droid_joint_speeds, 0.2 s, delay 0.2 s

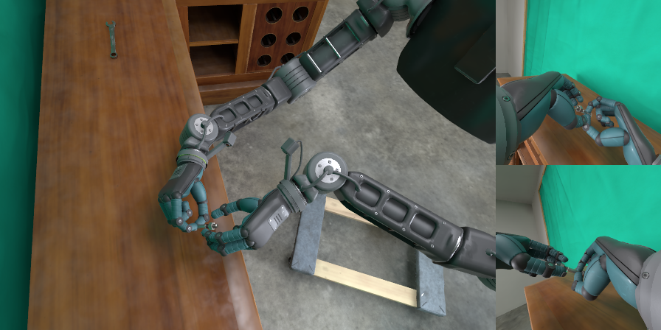R joints 38 13 -14 68 -85 39 154, 735 -97 1056, 26 87 -42, 82 3 58, 0, tips 17 35 106, 20 50 107, 6 45 63, -10 43 56. L joints 73 14 -82 84 7 -65 137, 703 -81 1083, 58 -58 -57, -78 -60 -18, 30, tips 16 -25 124, 23 -69 125, 6 -69 125, -10 -40 66. Torso joints 376. Base. Camera 827 66 1629, -40 -33 -85, -78 62 13

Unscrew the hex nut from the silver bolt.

[0.00, 0.00, 0.00, -0.01, 0.00, 0.00, -0.01, 1.00, 0.000, 0.000, 0.000, 0.000, 0.000, 0.000, 0.000, 0.000, 0.000, 0.000, 0.000, 0.000, 0.10, 0.27, -0.30, -0.15, -1.52, 1.24, -0.11, 0.69, 0.000, 0.000, 0.000, 0.000, 0.000, 0.000, 0.000, 0.000, 0.000, 0.000, 0.000, 0.000, 0.002, 0.000, 0.000, 0.00]
